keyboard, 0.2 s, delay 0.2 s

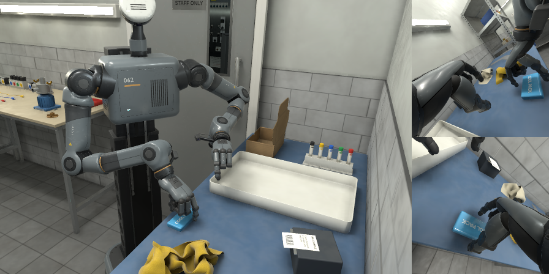R -65 609 816, 0 100 1, 78 1 -63, 50, tips 17 2 124, 28 91 125, 6 44 75, -13 40 67. L 55 511 898, 3 82 -57, -4 57 82, 33, tips 17 -12 124, 27 -80 125, 6 -44 75, -13 -40 66. Base. Camera 639, 1 38 92, 100 -2 0

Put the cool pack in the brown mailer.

R> f2 x1 L> x1
